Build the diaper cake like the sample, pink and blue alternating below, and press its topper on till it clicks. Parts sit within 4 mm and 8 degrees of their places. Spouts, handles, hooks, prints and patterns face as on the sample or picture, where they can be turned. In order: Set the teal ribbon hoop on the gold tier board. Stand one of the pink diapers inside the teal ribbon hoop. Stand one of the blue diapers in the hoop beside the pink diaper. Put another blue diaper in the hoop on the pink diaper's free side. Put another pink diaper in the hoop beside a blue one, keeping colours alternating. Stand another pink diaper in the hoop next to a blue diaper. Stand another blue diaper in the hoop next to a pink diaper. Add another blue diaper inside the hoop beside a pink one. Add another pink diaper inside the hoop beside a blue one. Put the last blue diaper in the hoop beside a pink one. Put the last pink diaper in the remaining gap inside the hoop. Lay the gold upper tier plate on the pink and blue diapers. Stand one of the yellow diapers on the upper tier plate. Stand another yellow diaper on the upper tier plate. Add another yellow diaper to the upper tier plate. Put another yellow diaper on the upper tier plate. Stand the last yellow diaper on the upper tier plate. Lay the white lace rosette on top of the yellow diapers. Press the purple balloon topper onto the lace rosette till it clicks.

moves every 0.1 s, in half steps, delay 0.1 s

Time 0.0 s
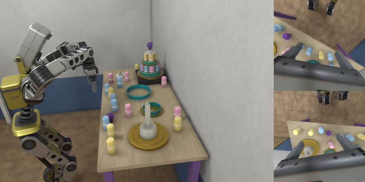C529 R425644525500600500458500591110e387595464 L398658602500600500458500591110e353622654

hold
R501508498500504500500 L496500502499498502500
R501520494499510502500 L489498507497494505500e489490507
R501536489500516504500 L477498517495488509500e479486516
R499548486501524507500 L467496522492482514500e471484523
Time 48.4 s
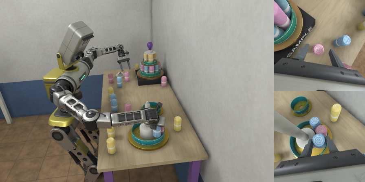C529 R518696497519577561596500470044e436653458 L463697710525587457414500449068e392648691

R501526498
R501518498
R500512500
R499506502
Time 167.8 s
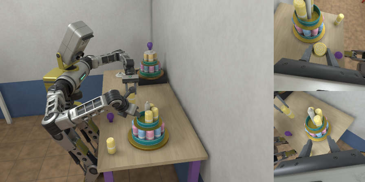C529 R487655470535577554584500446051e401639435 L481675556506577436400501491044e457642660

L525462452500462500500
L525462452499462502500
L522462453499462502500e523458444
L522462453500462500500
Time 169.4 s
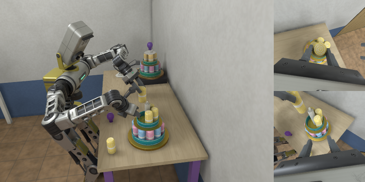C529 R487655470535577554584500446051e401639435 L499648517559576474459500409044e465615603

L500512500
L500504500
hold
hold
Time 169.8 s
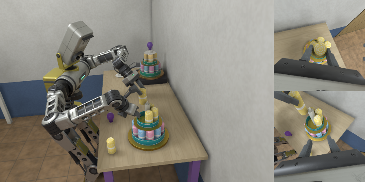C529 R487655470535577554584500446051e401639435 L499651517559576474460500408044e465616603

L498508499
L498518499
L498526499
L500532500
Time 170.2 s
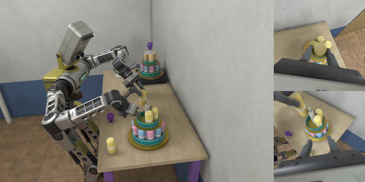C529 R487655470535577554584500446051e401639435 L499653517559576474460500408044e465617603

L500542500
L500550500
L500554500
L500554500
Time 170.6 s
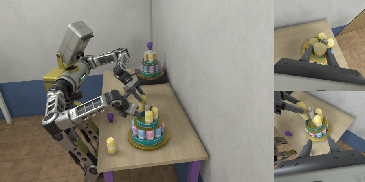C529 R487655470535577554584500446051e401639435 L499663517559576474460500408044e467621603

L500554500
L498550499
L498538499e502512497
L500526500
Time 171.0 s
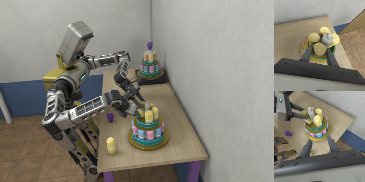C529 R487655470535577554584500446051e401639435 L499674517559576474460500408044e468627603

L500518500
L500514500
L500508500
hold
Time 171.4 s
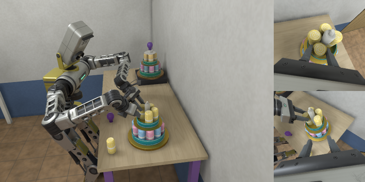C529 R487655470535577554584500446051e401639435 L499678517559576474460500408044e468629603

hold
L500500500502500501510
L500500500502500501507
L500496500
